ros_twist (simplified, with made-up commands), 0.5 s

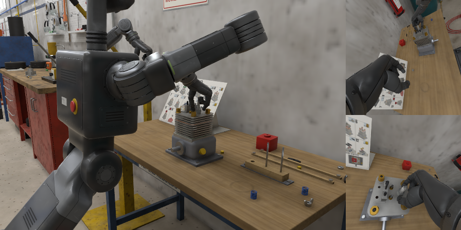R 418 -38 974, 9 24 -97, 94 -35 0, 17, tips 14 24 125, 15 70 126, 6 43 71, -10 41 62, -21 39 57. L 410 364 1113, -1 0 -100, -50 87 0, 15, tips 15 -26 124, 15 -68 125, 7 -43 74, -10 -40 66, -22 -39 60. Base. Camera -352 -892 1233, 58 78 -24, 80 -60 -1

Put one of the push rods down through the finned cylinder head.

right_twist: {linear: {x: 0.000, y: 0.000, z: 0.025}, angular: {x: 0.00, y: 0.00, z: 0.00}}
right_gripper: {position: 0.016}
right_thumb: {thumb_x: 0.002, thumb_y: 0.000, thumb_z: -0.001}
right_index: {index_x: 0.000, index_y: 0.000, index_z: 0.000}
right_middle: {middle_x: 0.000, middle_y: 0.000, middle_z: 0.000}
right_ring: {ring_x: 0.000, ring_y: -0.002, ring_z: 0.007}
right_little: {little_x: -0.001, little_y: 0.000, little_z: 0.003}
left_twist: {linear: {x: 0.000, y: 0.000, z: 0.000}, angular: {x: 0.00, y: 0.00, z: 0.00}}
left_gripper: {position: 0.014}
left_thumb: {thumb_x: 0.000, thumb_y: 0.000, thumb_z: 0.000}
left_index: {index_x: 0.000, index_y: 0.000, index_z: 0.000}
left_middle: {middle_x: 0.000, middle_y: 0.000, middle_z: 0.000}
left_ring: {ring_x: 0.000, ring_y: 0.000, ring_z: 0.000}
left_little: {little_x: 0.000, little_y: 0.000, little_z: 0.000}
cmd_vel: {linear: {x: 0.000, y: 0.000}, angular: {z: 0.000}}
